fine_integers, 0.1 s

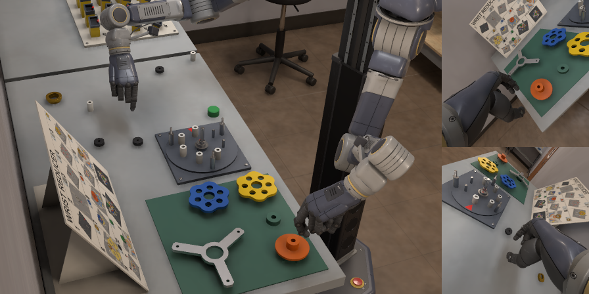R 461 -350 88, 0 1 -100, 41 91 1, 19, tips 15 23 124, 15 71 126, 6 44 73, -10 41 64, -22 40 59. L 441 347 133, 0 0 -100, -82 57 0, 41, tips 15 -19 124, 23 -75 125, 7 -75 126, -10 -40 66, -22 -39 60. Base. Camera 1252 922 1125, -52 -58 -63, -76 64 4
46097,-34964,8809,6664,30700,188,1919,1492,2329,12446,1468,7098,12580,628,4399,7309,-980,4133,6431,-2180,3988,5870,44099,34673,13304,14555,-27811,-56,4076,1511,-1911,12442,2334,-7514,12545,653,-7462,12558,-979,-4046,6608,-2168,-3941,5952,0,0,0

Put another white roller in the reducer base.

48378,-40941,7927,9425,29899,102,1931,1506,2322,12448,1453,7054,12573,613,4420,7328,-981,4059,6501,-2168,3919,5911,44096,34685,13319,14555,-27809,-59,4046,1523,-1907,12393,2331,-7519,12543,650,-7425,12562,-983,-4043,6535,-2129,-3940,5890,9,-5,-2
